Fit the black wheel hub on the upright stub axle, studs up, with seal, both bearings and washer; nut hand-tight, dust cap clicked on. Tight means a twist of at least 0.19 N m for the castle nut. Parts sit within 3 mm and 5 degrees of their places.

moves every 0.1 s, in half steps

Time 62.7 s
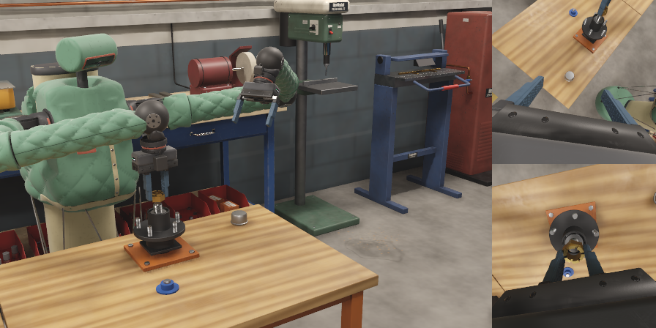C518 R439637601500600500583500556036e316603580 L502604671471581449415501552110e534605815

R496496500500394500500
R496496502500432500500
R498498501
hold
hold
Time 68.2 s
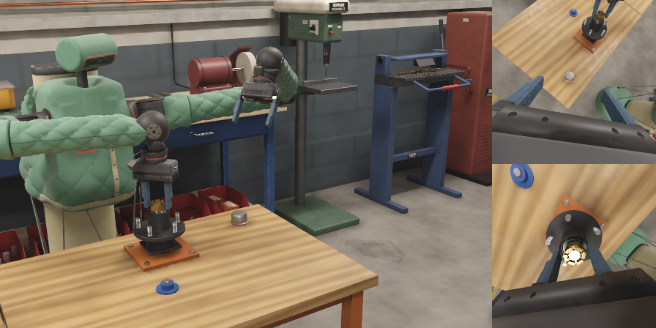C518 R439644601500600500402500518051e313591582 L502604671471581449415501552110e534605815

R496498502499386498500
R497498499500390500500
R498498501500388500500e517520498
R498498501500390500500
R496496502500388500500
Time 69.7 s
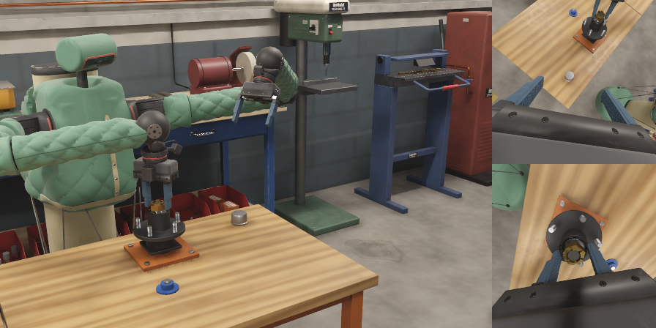C518 R439644601500600500596500472051e315604580 L502604671471581449415501552110e534605815

R496498500500390500500
R498498501500388500500
R498498501500388500500e513514500
R498496501500390500500
R496498500500390500500
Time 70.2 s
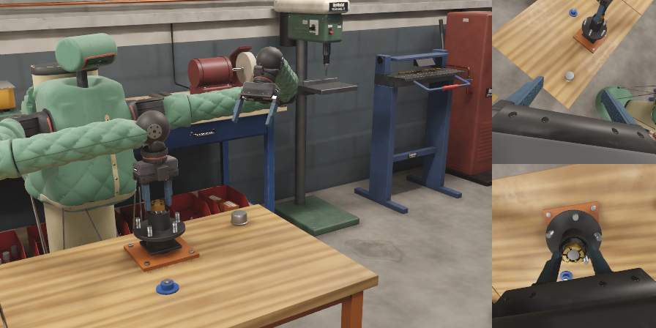C518 R439644601500600500575500566051e315606580 L502604671471581449415501552110e534605815

R496498500500396500500
R496498500500432500500
R498496501500474500500
hold
R498496501500500500480
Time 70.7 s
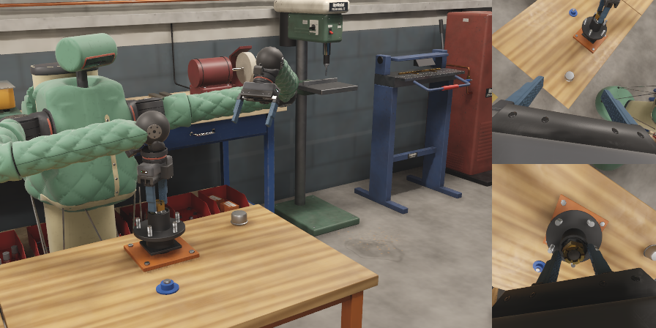C518 R439644601500600500534500594051e316609580 L502604671471581449415501552110e534605815

hold
hold
hold
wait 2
R496498502500546500500e510496502
R496498502500590500500
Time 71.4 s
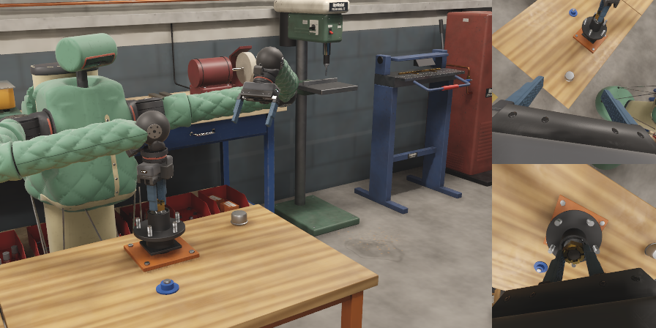C518 R439644601500600500544500590036e316608580 L502604671471581449415501552110e534605815

R496498502500612500500
R496498502500612500500e510494502
R496498502500610500500
R498498501500610500500
R498498501500612500500
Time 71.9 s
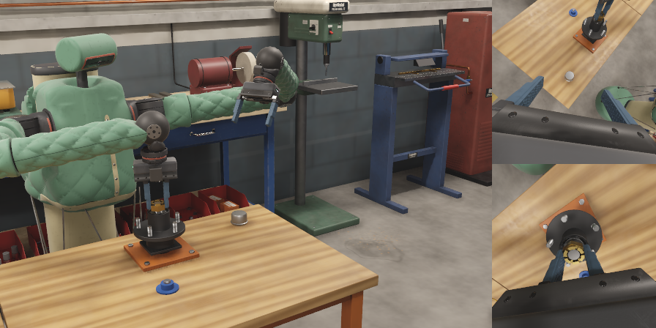C518 R439644601500600500599500510036e315605580 L502604671471581449415501552110e534605815

R498498501500610500500e505490502
R498498501500610500500
R498498501500612500500
R498498501500610500500
R498498501500610500500e513490502
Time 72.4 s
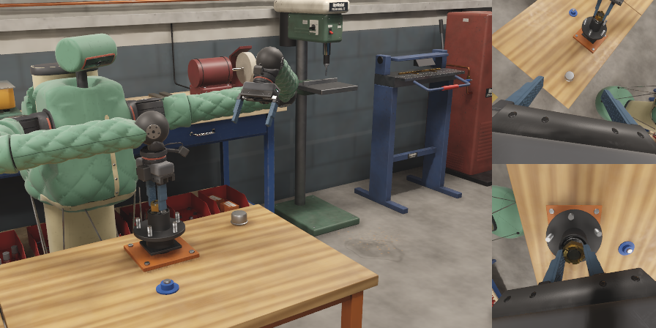C518 R439644601500600500562500421036e314602580 L502604671471581449415501552110e534605815

R498498501500610500500
R498498501500612500500
R498498501500612500500e513492502
R500498500500612500500
R500498500500614500500e511486503
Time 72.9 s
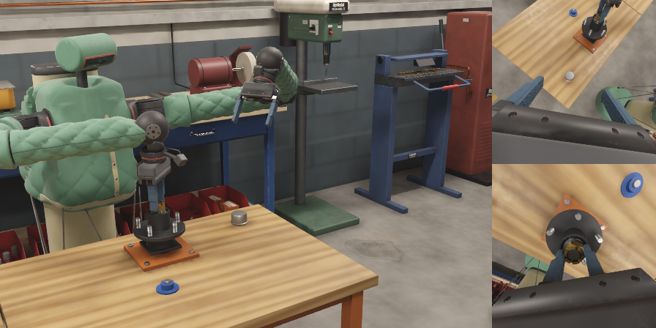C518 R439644601500600500467500406036e314598581 L502604671471581449415501552110e534605815

R500498500500612500500
R500498500500610500500
R500498500500612500500
R500498500500612500500e511486503
R499498498500612500500
